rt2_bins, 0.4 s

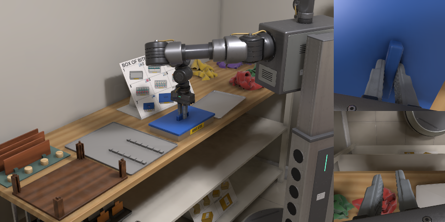R 381 -280 317, 1 0 -100, -62 78 0, 20. L 360 411 60, 0 0 -100, 91 41 0, 15. Camera -1438 1388 991, 82 -41 -41, -45 -89 -1

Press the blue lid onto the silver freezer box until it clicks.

0 128 128 128 128 128 128 209 128 128 128 128 128 128 170
